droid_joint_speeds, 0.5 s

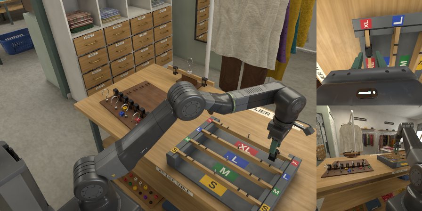R joints 33 61 28 0 90 -120, 622 -449 99, 0 0 -100, -100 7 0, 38. Torso joints 343. Base. Camera -177 -564 834, 59 54 -59, 65 -76 -5

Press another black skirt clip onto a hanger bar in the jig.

[-0.20, -0.42, 0.64, 0.00, -0.23, 0.24, 0.65, 0.000, 0.000, 0.000, 0.000]
